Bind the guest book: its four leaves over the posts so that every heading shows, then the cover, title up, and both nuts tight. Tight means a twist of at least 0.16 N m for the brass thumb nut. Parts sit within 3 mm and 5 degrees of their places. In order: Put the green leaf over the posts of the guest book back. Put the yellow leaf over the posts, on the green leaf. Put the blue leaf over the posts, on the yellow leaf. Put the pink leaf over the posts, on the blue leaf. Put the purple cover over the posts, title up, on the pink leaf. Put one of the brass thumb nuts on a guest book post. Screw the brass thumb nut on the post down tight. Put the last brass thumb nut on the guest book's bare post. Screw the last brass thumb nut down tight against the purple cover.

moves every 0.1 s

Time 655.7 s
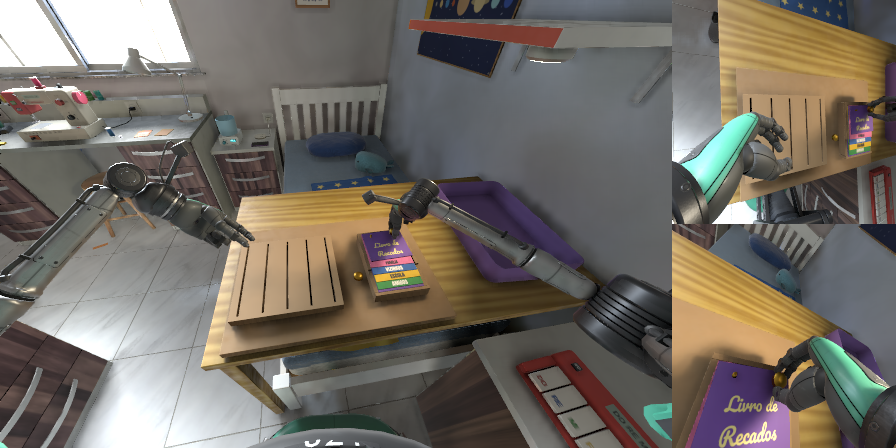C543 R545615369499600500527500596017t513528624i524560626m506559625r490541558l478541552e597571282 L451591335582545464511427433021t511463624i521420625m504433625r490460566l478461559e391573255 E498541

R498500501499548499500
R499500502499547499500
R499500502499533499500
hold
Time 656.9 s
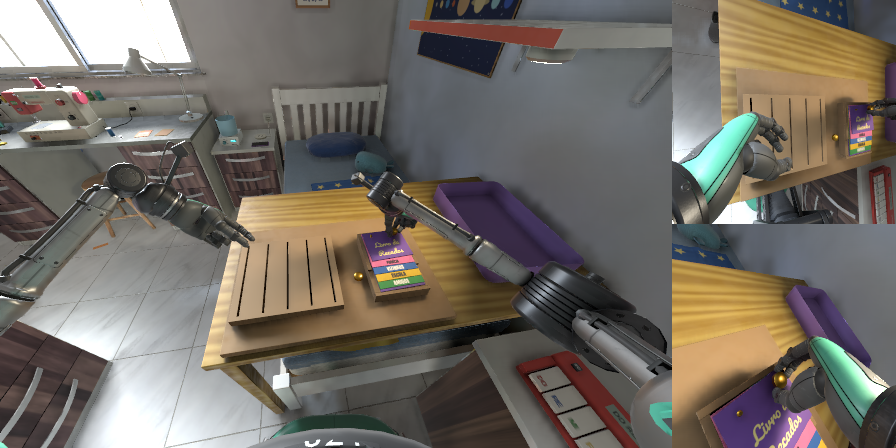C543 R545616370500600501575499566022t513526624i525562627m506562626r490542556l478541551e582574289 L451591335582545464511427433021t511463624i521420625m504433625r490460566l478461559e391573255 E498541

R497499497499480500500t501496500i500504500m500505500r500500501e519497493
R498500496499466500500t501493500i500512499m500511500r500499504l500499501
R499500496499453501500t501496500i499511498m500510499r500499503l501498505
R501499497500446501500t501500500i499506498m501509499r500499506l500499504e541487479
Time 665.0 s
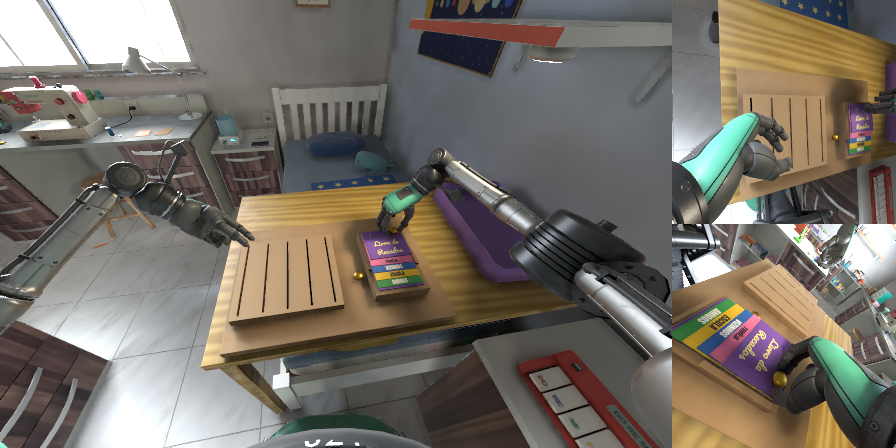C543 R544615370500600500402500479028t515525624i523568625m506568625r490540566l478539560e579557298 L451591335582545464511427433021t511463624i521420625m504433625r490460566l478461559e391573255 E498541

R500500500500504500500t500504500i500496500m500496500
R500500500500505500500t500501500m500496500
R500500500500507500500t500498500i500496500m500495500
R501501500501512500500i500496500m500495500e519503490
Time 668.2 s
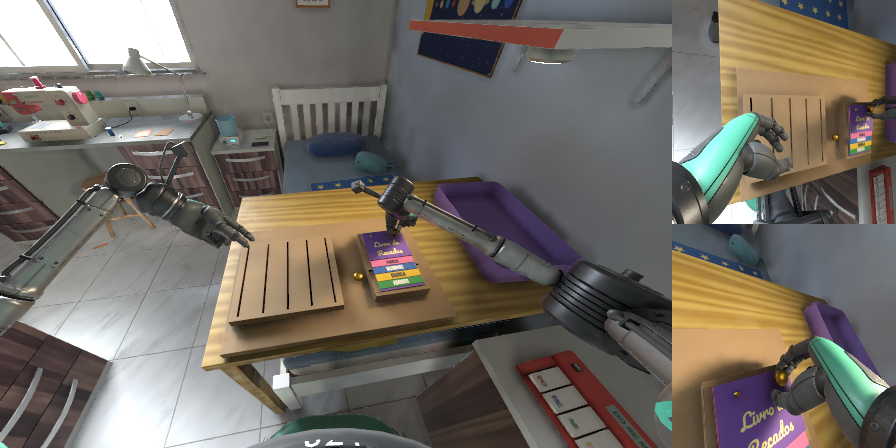C543 R544616369500600500548500588033t514522624i523569626m506569626r490541559l478540553e590570287 L451592335582545464511427433021t511463624i521420625m504433625r490460566l478461559e391573255 E498541

R500500497500447501500t501500500i500506499r500500505e540487479
R502499499500445501500i500501500m500501500l500500502
R503499500500447501500m500498501
R503499501500452501500r500500502l501500502e517483494
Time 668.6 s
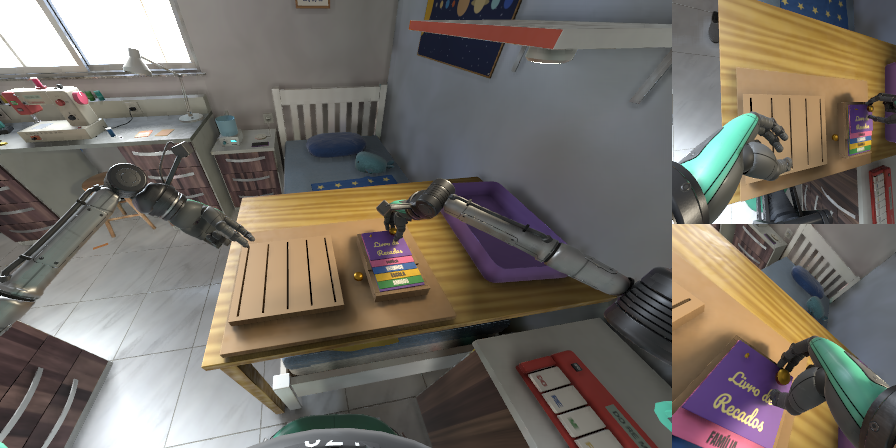C543 R544616369501600499472501596035t515522624i523572625m506573625r490541563l478540556e604564280 L451591335582545464511427433021t511463624i521420625m504433625r490460566l478461559e391573255 E498541

R503499502500455501500r500500502
R503499503500457501500r500500502l500500502
R502499503500457502500r500500502
R502499502500456501500l500500502
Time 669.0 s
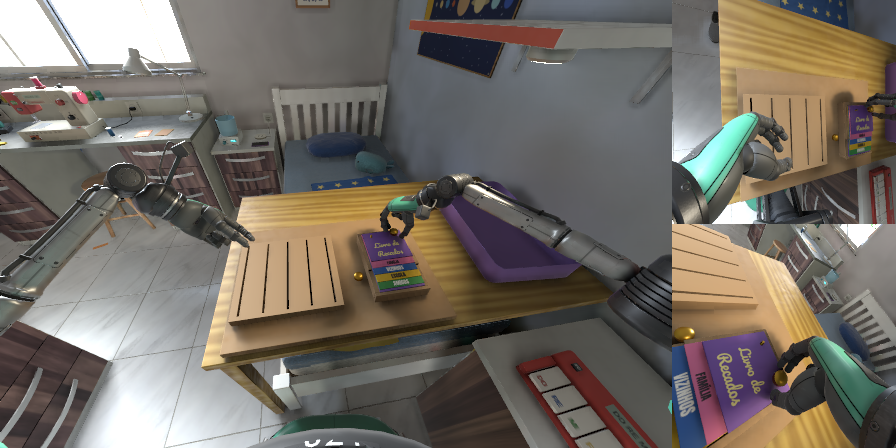C543 R545616370501600499420501560035t515522624i523572625m506572625r490541565l478540558e604561282 L451591335582545464511427433021t511463624i521420625m504433625r490460566l478461559e391573255 E498541

R502499502500454500500
R500499503500453501500
R497500503500454501500l501499501
R496500502501457500500
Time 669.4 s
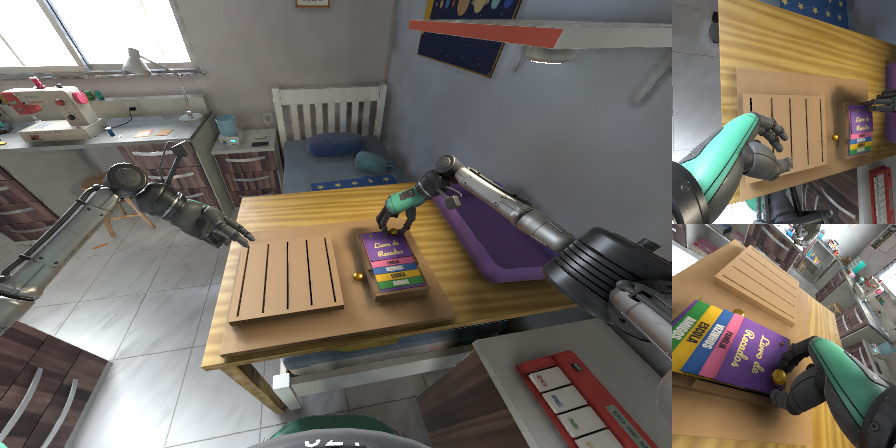C543 R545616370500600500400500497035t515522624i523572625m506572625r490541566l479539560e589560293 L451591335582545464511427433021t511463624i521420625m504433625r490460566l478461559e391573255 E498541

R497499500501469500500
R499499499500486500500
hold
R501500500500500499500
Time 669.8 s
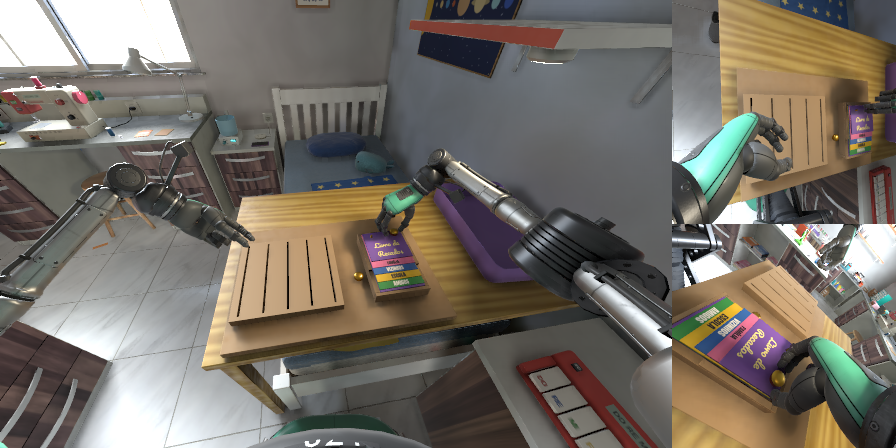C543 R544616370499600500403499477035t515522624i523572625m506572625r490541566l479539560e578557299 L451591335582545464511427433021t511463624i521420625m504433625r490460566l478461559e391573255 E498541

hold
R500500500i500499500m500499500
Rt500504500i500495500m500495500
R500500499500501500500
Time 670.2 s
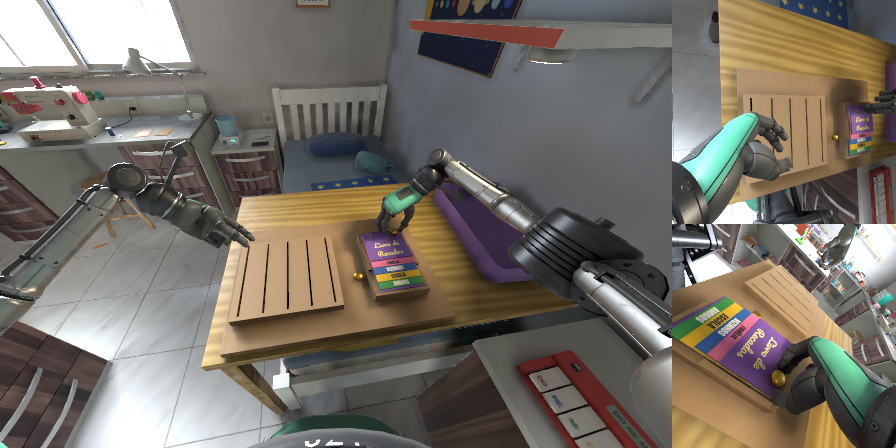C543 R544616370500600500403500477030t515524624i523569625m506569626r490541566l479539560e578557299 L451591335582545464511427433021t511463624i521420625m504433625r490460566l478461559e391573255 E498541

R501500498500503500500t500504500i500495500m500495500
R501500498500504500500t500504500i500495500m500495500
R501500499500505500500t500504500i500495500m500495500
R500500500500506500500t500504500i500495500m500495500
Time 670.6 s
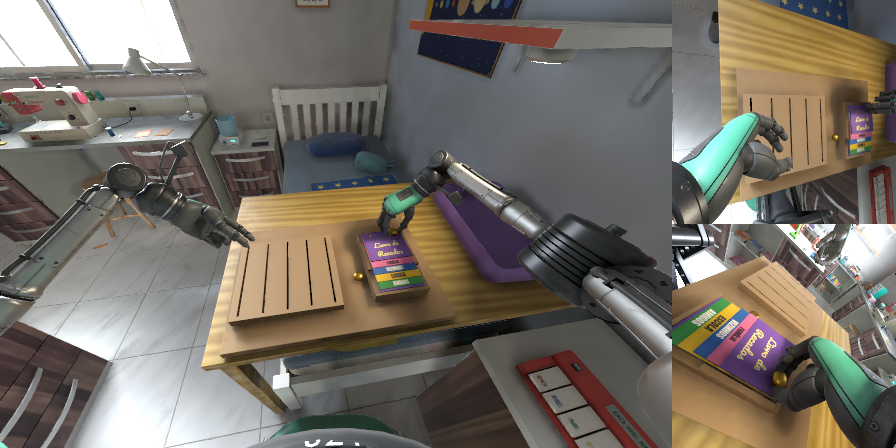C543 R544616370500600500401500484021t515528624i524564626m506563626r490541566l479539560e581558297 L451591335582545464511427433021t511463624i521420625m504433625r490460566l478461559e391573255 E498541

R501500500500510500500t500499500i500499500m500495500
R501500499500515500500m500495500e522504489
R502501499500526500500t501501500i500498500m500499500
R503501499500538500500t501508499i500496499m500499499r500500499l500500499
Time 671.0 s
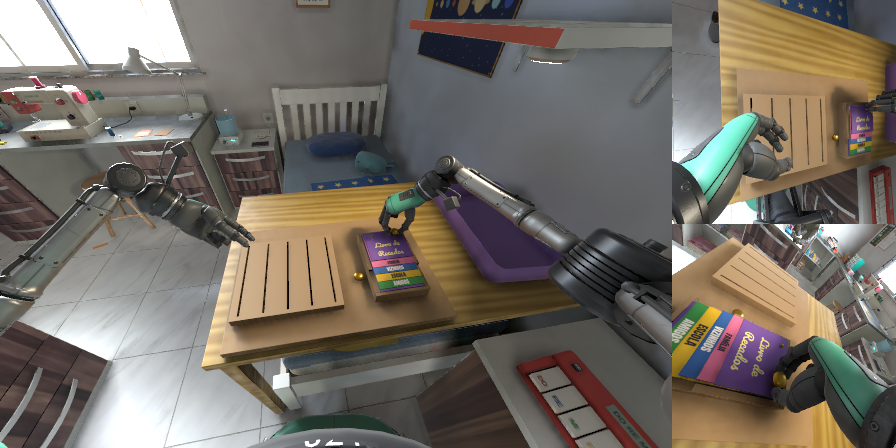C543 R545616370501600500401501514020t514527625i524562626m506560626r490541566l479539560e591560292 L451591335582545464511427433021t511463624i521420625m504433625r490460566l478461559e391573255 E498541

R503500498500545500500t502513497i499494498m500497498r500500497l500500498
R501501497500546500500t502515496i499492497m500494497l501500497
R499501497501545500500r500500497
R498500497501545500500r500500497l501500497e514508482
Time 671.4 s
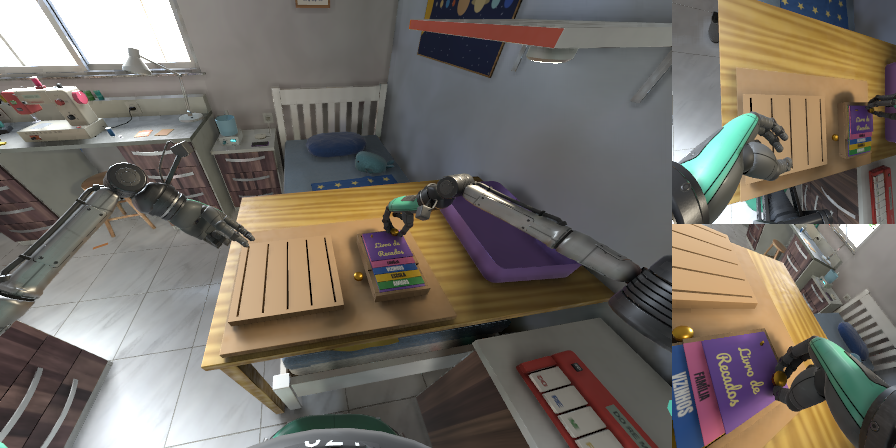C543 R545616369501600500431500573017t513530624i524562625m506561625r490540563l480539557e604561282 L451591335582545464511427433021t511463624i521420625m504433625r490460566l478461559e391573255 E498541

R498500497500546500500t504512497e503516487
R498500498500547500500m500493497r500500497l500500498
R498500498500548499500r500500497l500500498
R498500498500548499500
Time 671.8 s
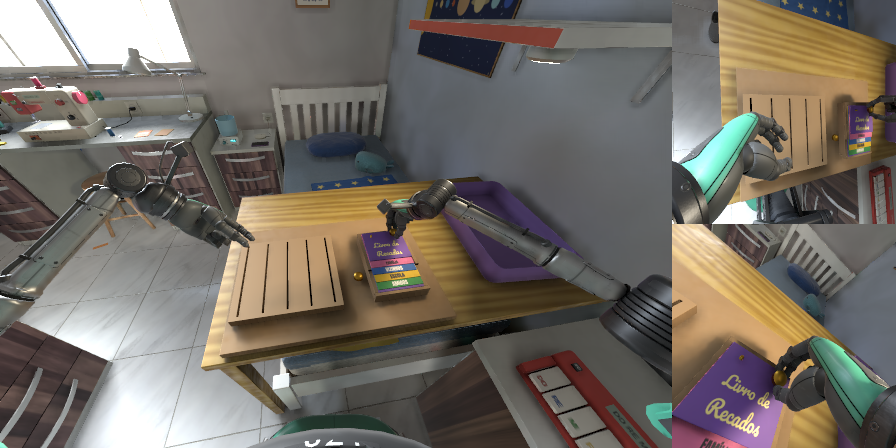C543 R545616369500600500494500600017t513530624i524562625m506561625r491540559l479539554e603567279 L451591335582545464511427433021t511463624i521420625m504433625r490460566l478461559e391573255 E498541

R497500499500548499500t504512497r499501497l500501498
R497500499500549499500
R497500500500549499500e463509521
R498500502499548499500t505512497i498492498r500501499l500501499e461501524
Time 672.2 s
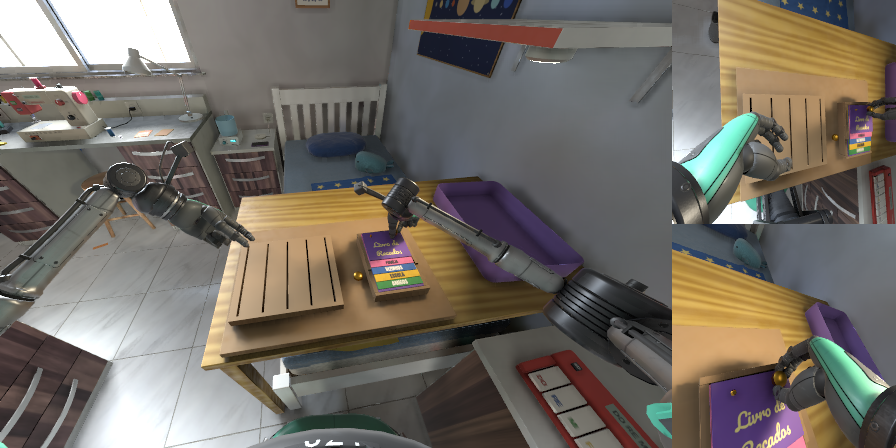C543 R545616369499600501560500580017t513530624i524562625m506561625r490541557l479540552e591572285 L451591335582545464511427433021t511463624i521420625m504433625r490460566l478461559e391573256 E498541

R499500502499539499500
R499500501500521499500
R499500500r500501499l500501499
hold
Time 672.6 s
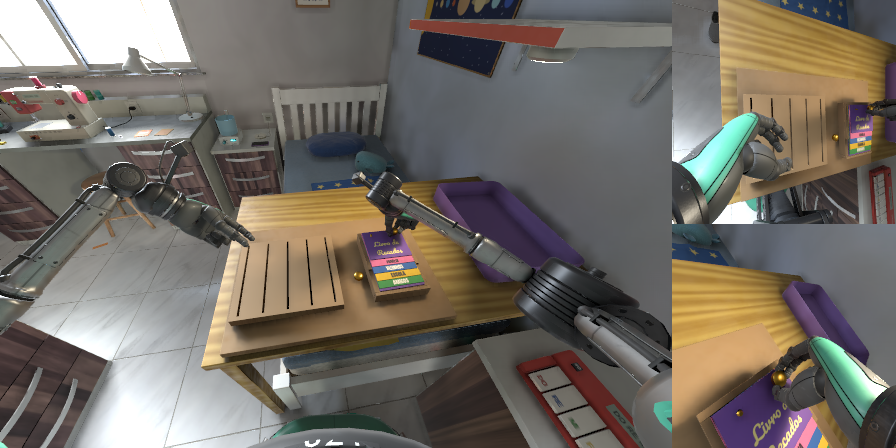C543 R545616369500600501579500561017t515529624i524562626m506560625r490542556l478541551e583572290 L451591335582545464511427433021t511463624i521420625m504433625r490460566l478461559e391573255 E498541

hold
hold
R499500500499499500500t502507499i499495499m500497499
R499500500499498500500t500501500i500499500m500499500
